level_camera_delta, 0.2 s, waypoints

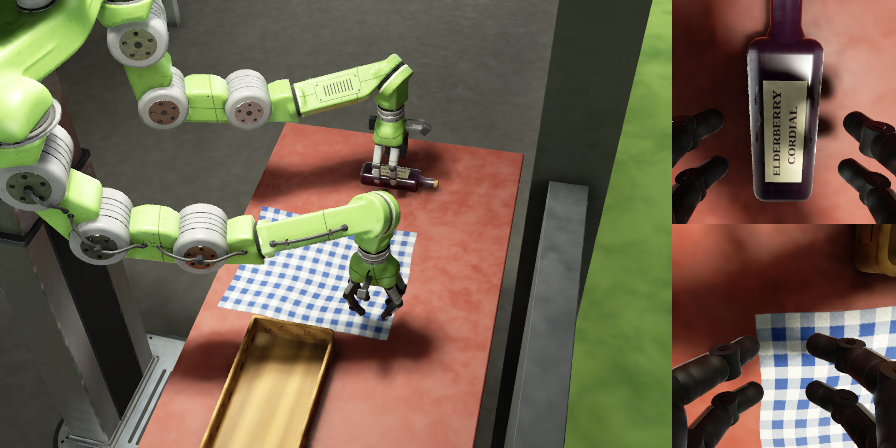R 17 1383 1120, 0 100 0, -96 0 27, 30, tips 18 -23 147, 18 23 146, -18 23 146, -18 -23 147. L 65 1406 1549, 0 100 -1, -27 -1 -96, 79, tips 18 47 147, 18 -48 147, -18 -48 147, -18 48 147. Base. Camera 2241, -3 72 70, 100 4 0

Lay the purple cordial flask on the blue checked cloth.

R500500500500500500501t500500501i500501500m500501500r500500500 L500524498501501499497t500499500i500503500m500503500r500497500 B500500500
